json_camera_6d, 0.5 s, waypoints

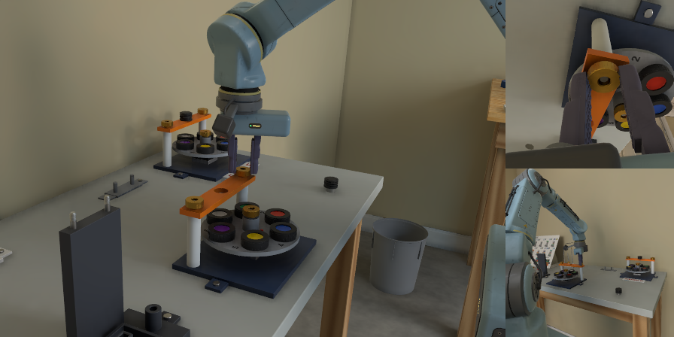R -26 -6 810, -5 94 33, 100 4 4, 21. Base. Camera 367, 5 -95 -32
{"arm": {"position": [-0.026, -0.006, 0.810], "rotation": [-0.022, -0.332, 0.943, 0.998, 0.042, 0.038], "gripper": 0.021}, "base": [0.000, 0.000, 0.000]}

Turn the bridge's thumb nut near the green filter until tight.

{"arm": {"position": [-0.026, -0.005, 0.811], "rotation": [0.051, -0.328, 0.943, 0.997, 0.065, -0.031], "gripper": 0.012}, "base": [0.000, 0.000, 0.000]}
